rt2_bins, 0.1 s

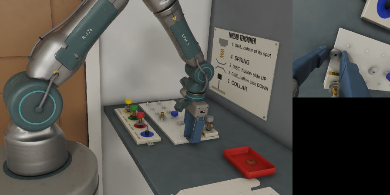R 459 -314 22, 9 9 -99, 75 65 13, 34. Base. Camera -549 -507 517, 89 32 -33, 34 -94 2

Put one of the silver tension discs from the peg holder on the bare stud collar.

0 128 128 128 133 121 127 160 128 128 128
